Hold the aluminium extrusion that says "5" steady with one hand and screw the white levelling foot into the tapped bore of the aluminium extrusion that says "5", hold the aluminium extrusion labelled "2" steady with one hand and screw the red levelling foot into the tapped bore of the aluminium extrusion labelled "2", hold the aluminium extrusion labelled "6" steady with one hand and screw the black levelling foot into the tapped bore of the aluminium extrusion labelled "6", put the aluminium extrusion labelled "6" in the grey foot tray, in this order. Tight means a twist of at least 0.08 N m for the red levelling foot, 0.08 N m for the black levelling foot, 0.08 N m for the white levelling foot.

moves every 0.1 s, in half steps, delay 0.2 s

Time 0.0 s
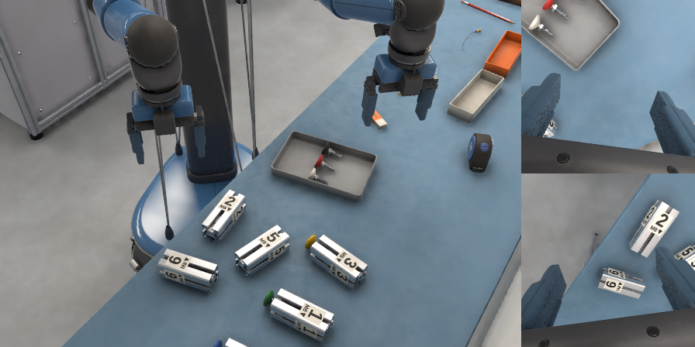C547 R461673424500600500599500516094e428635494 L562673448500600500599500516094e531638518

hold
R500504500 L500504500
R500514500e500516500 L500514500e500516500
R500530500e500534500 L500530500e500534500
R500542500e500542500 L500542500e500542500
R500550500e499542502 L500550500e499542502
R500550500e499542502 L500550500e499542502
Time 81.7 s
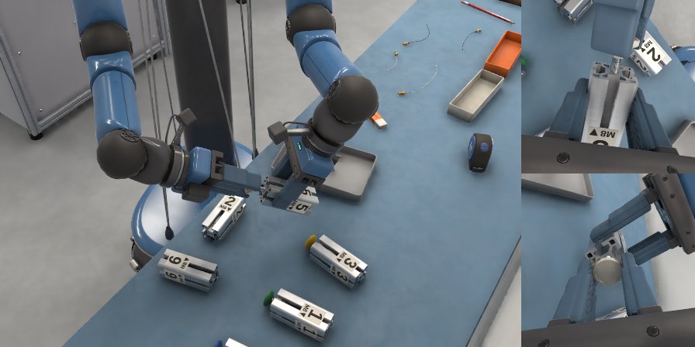C547 R497680411586549515551424459029e426654479 L507687412451587492484500599040e525654495

R501500503600558516500
R499500502600558516500
R500498500600558516500
R500498500602558517500
R500500500602558517500
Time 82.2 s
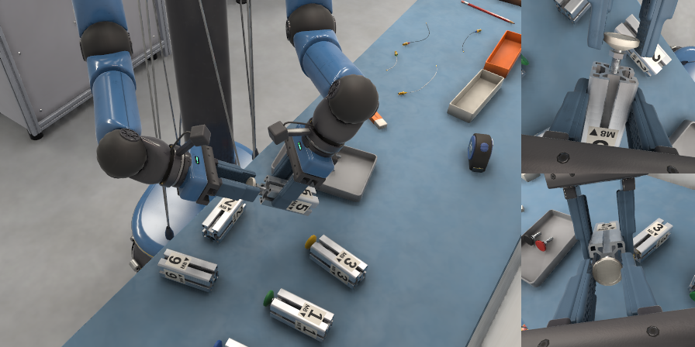C547 R497680411586549514513504401029e425654480 L507687412451587492484500599040e525654495

R499500502599558518500
R499500502577546513500
R501498503537522506500
hold
R500498500
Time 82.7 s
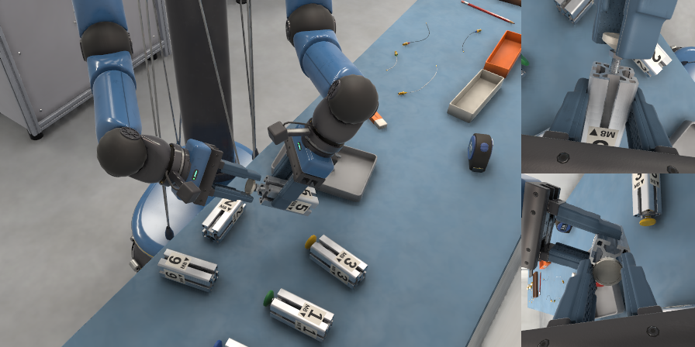C547 R497680411586550513463577448029e425655480 L507687412451587492484500599040e525654495

hold
R500500500500500500506
hold
hold
hold
hold
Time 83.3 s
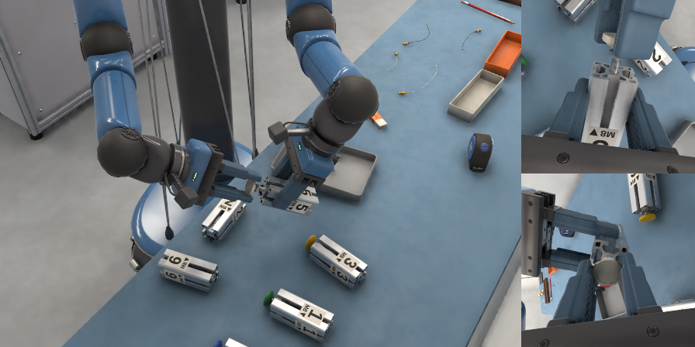C547 R497680411586550513462579452029e426655480 L507687412451587492484500599040e525654495

hold
R499498502477486497500
R499498502436462489500
R499498502409446484500
R499500502400442484500
R500500500400442484500
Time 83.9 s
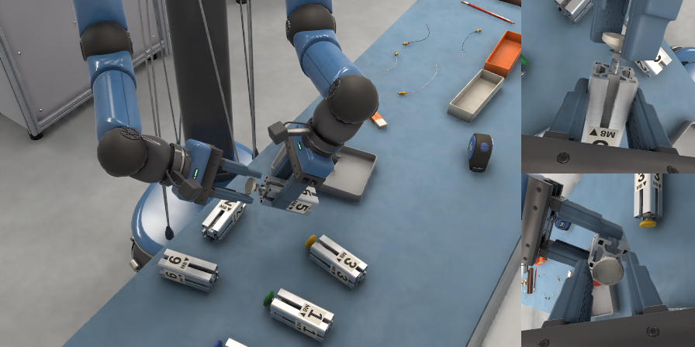C547 R497680411586549513472567431035e426655480 L507687412451587492484500599040e525654495

R502500501400442484500
R501498503400442484500
R499498502400440484500
R499498502400440484500
R500500500401440482500
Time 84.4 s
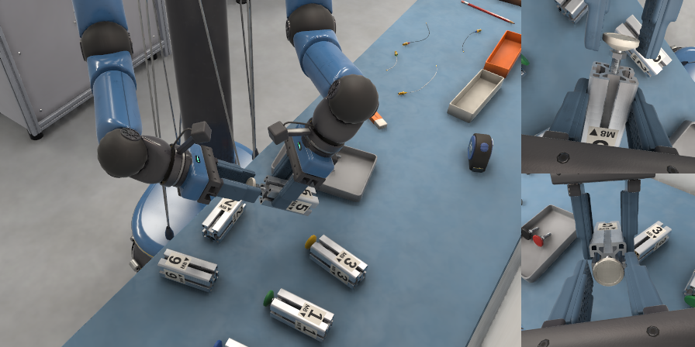C547 R497680411586550514527480406035e426654480 L507687412451587492484500599040e525654495

R499500502401442482500
R500498500398442483500
R500500500400442484500
R499498502400440484500
R499500502400440484500
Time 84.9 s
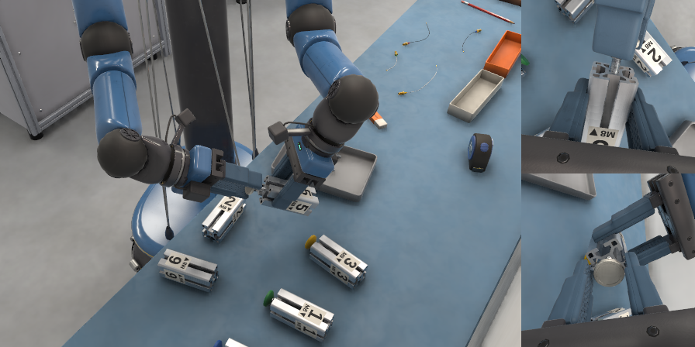C547 R497680411585550515552415487035e426654479 L507687412451587492484500599040e525654495

R500500500400442484500
R500500500400442484500
R499498502400442484500
R499498502400440484500
R500500500400440484500
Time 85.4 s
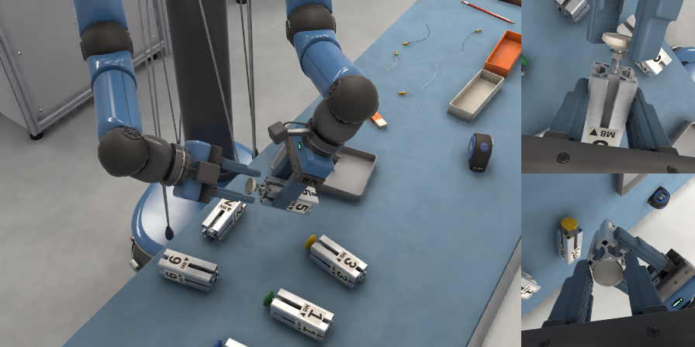C547 R497680411585551514518447583035e426654479 L507687412451587492484500599040e525654495

R500500500400442484500
R500500500401442482500
R500498500400440484500
R500498500398442483500
R501498503400442484500
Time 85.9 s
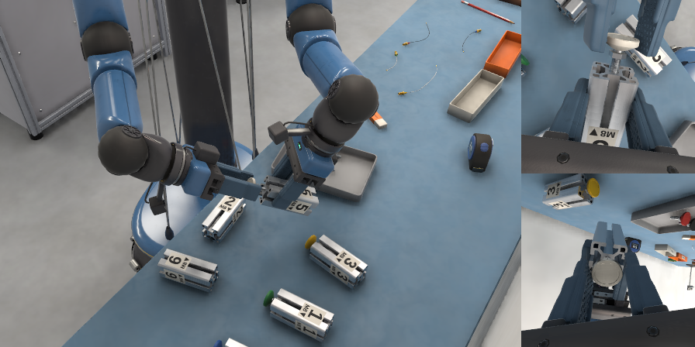C547 R497680411585551513463538585035e426654480 L507687412451587492484500599040e525654495

R499500502400442484500
R500498500423454487500
R500498500463478492500
R500498500
R499500502500500500500
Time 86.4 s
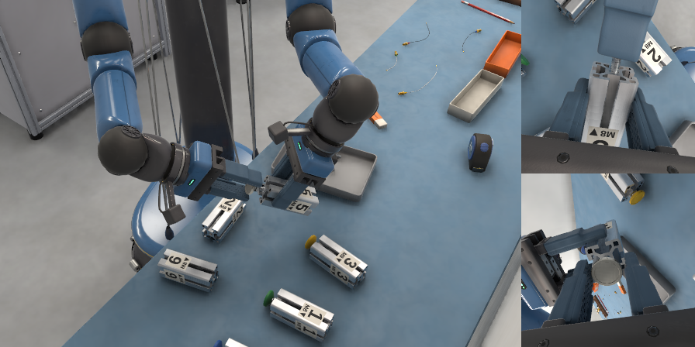C547 R497680411585551513449586498035e426655480 L507687412451587492484500599040e525654495

hold
R500498500500500500492
hold
hold
hold
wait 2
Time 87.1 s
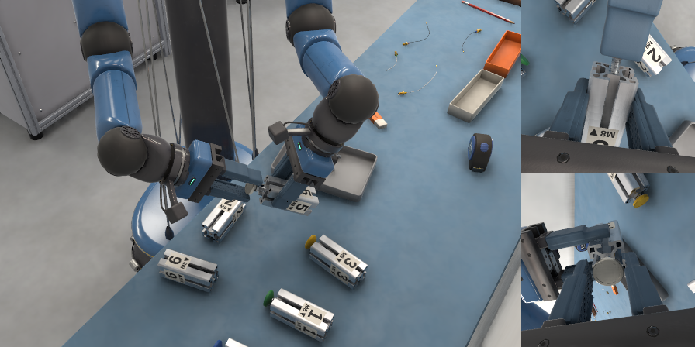C547 R497680411586550513450587494033e426655480 L507687412451587492484500599040e525654495

R499500502522514505500
R499500502564538511500
R499500502591552516500
R499500502599556518500
R501500503600558516500
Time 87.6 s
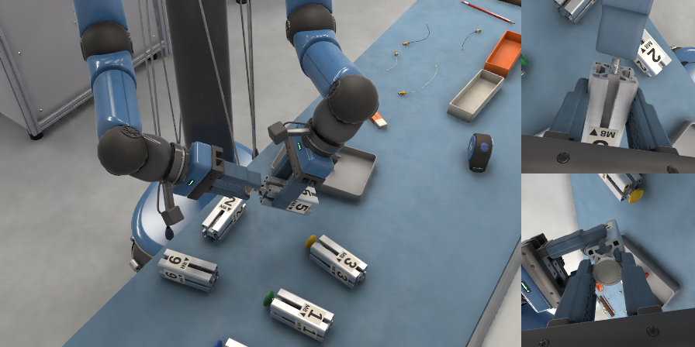C547 R497680411585550513448585510029e426655480 L507687412451587492484500599040e525654495

R501500503600560516500
R499500502600558516500
R499498502602558517500
R499498502602558517500
R501500503600558516500
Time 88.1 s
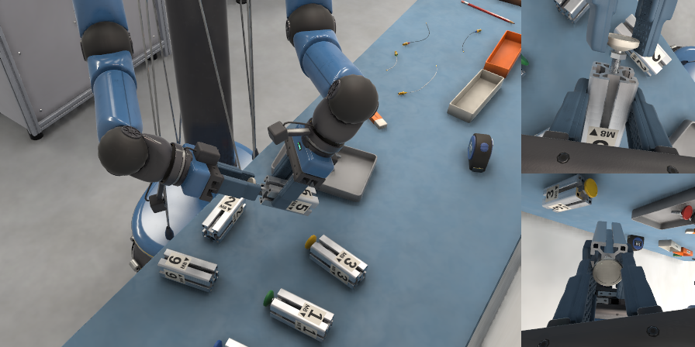C547 R497680411585551514476515596029e426654480 L507687412451587492484500599040e525654495

R501500503600558516500
R501498503602558517500
R499498502602558517500
R499498502600558516500
R500500500600558516500
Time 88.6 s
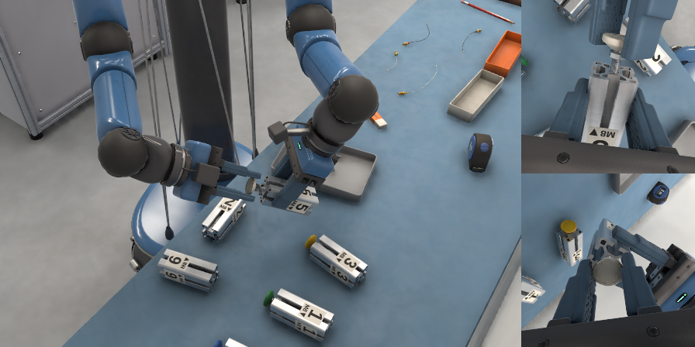C547 R497680411585550515531429563029e426654479 L507687412451587492484500599040e525654495

R502500501600558516500
R501498503600558516500
R501498503600558516500
R499498502600558516500
R500498500600558516500
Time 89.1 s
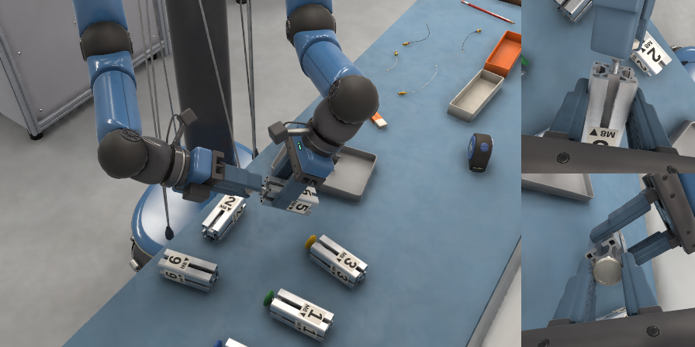C547 R497680411586549515551424459029e426654479 L507687412451587492484500599040e525654495

R500500500600558516500
R502500501600558516500
R501498503600558516500
R499498502600558516500
R500498500600558516500
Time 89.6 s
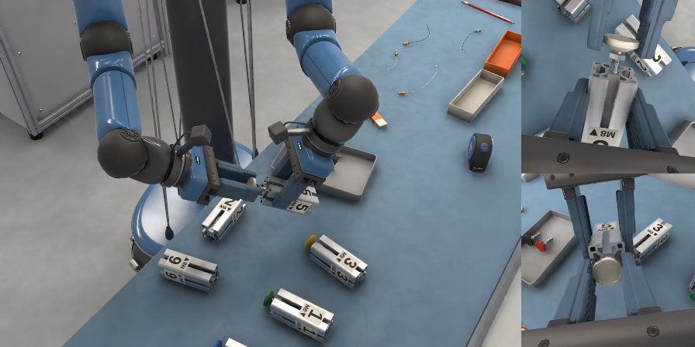C547 R497680411586549514513505401029e426654480 L507687412451587492484500599040e525654495

R500500500600558516500
R502500501577544513500
R501498503537520506500
hold
R500498500500500500500
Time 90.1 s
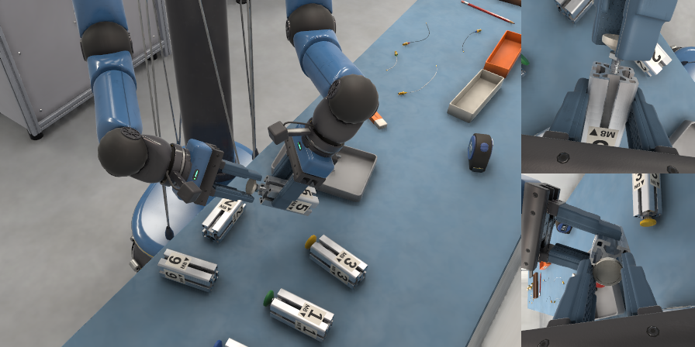C547 R497680411586550513463577447029e426655480 L507687412451587492484500599040e525654495

hold
R499500502500500500506
hold
hold
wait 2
R500498500
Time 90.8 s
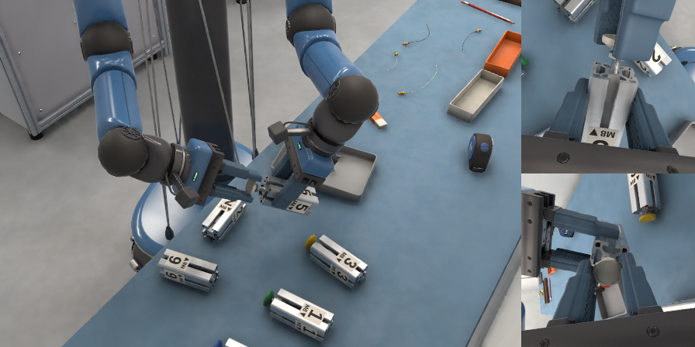C547 R497680411586550513462579452035e426655480 L507687412451587492484500599040e525654495

R500498500477486497500
R500498500436464489500
R501498503409448484500
R499500502400442484500
R500500500400442484500
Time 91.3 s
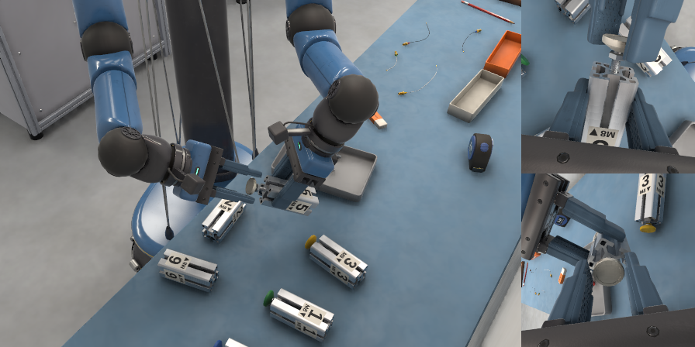C547 R498680411586549513477560424035e426655480 L507687412451587492484500599040e525654495

R500498500400442484500
R499498502400440484500
R499498502400440484500
R499500502400442484500
R499500502400442484500
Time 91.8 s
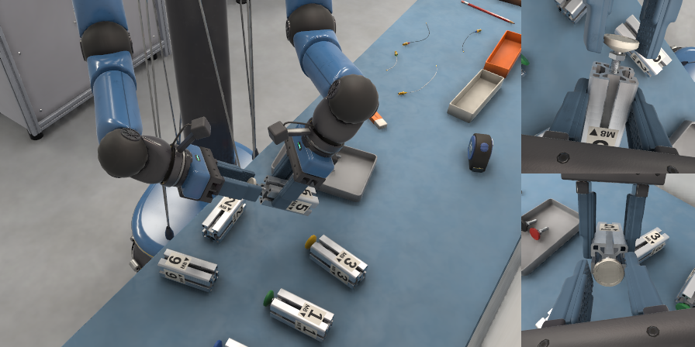C547 R498680411586549514532470410035e426654480 L507687412451587492484500599040e525654495

R499500502400440484500
R500498500401440482500
R502498501401442482500
R500500500400442484500
R499500502400442484500
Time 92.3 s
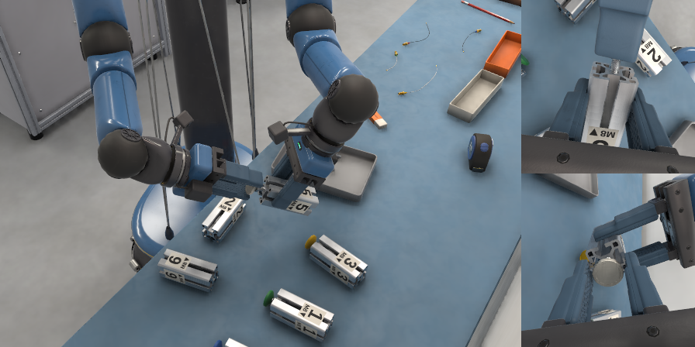C547 R497680411585550515552415487035e426654479 L507687412451587492484500599040e525654495

R499498502398442483500
R499500502400442484500
R500500500400440484500
R500500500400440484500
R500500500400442484500
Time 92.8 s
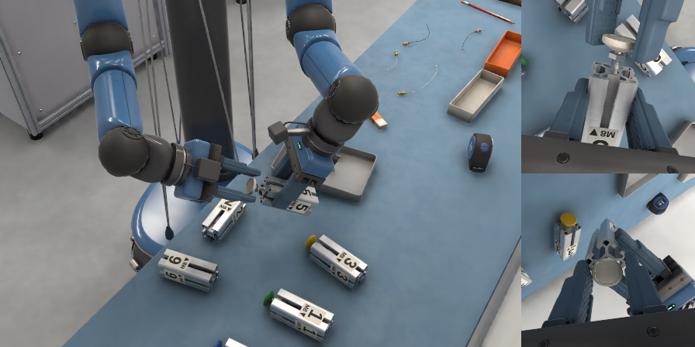C547 R497680411585551515512455588035e426654479 L507687412451587492484500599040e525654495

R500498500400442484500
R500498500400442484500
R499500502398442483500
R501500503398442483500
R500498500400442484500
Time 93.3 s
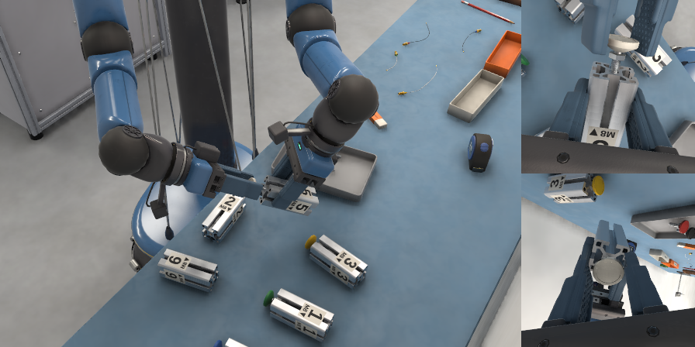C547 R497680411585551513459547578035e426654480 L507687412451587492484500599040e525654495

R500498500400440484500
R500498500423454487500
R500498500463478492500
hold
hold
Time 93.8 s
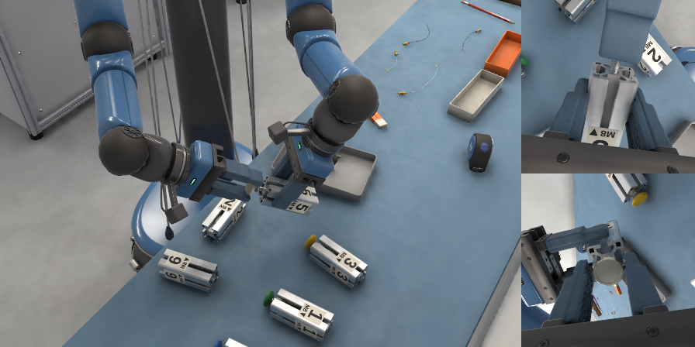C547 R498680411585551513449586498035e426655480 L507687412451587492484500599040e525654495

R499500502502502501491
hold
R502498501500500500500
R500498500
hold
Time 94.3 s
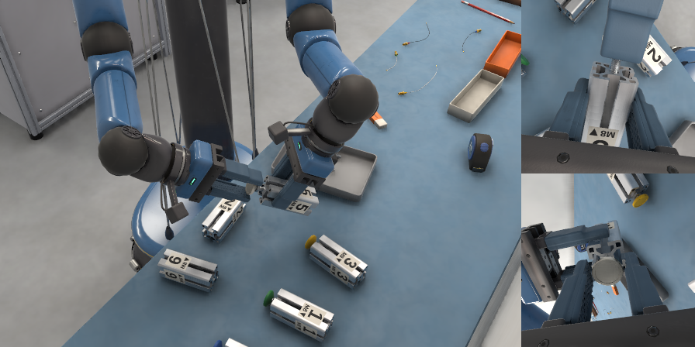C547 R497680411586550513450586494035e426655480 L507687412451587492484500599040e525654495

hold
R499498502506504501500
R499498502541524508500
R500498500581546513500
R500500500597556517500
R500500500599558518500
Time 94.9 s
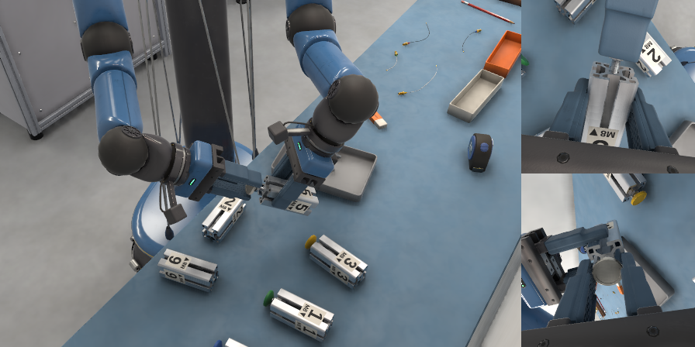C547 R497680411585551513448585510029e426655480 L507687412451587492484500599040e525654495

R499500502600560516500
R499500502600560516500
R499498502600558516500
R499498502602558517500
R501500503602558517500
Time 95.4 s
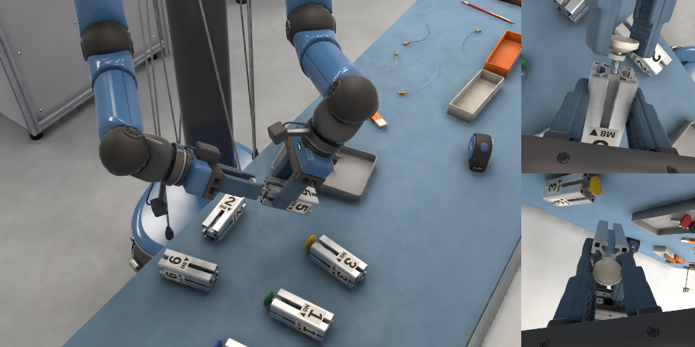C547 R498680411585551513471524593029e426654480 L507687412451587492484500599040e525654495

R501500503600558516500
R499498502600558516500
R499498502600558516500
R499498502600558516500
R501498503600558516500
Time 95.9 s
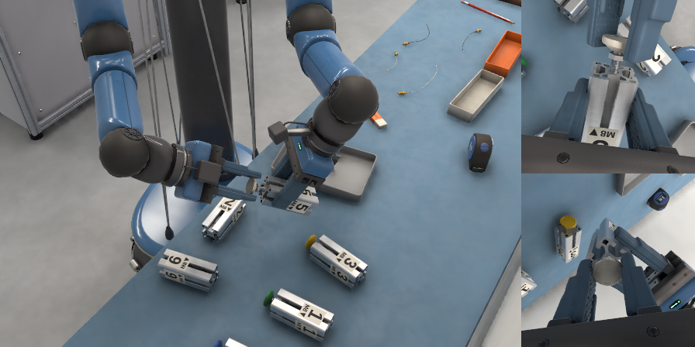C547 R498680411585551515526435572029e426654479 L507687412451587492484500599040e525654495

R501498503600558516500
R501498503600558516500
R501498503600558516500
R501498503601558515500
R501498503601558515500
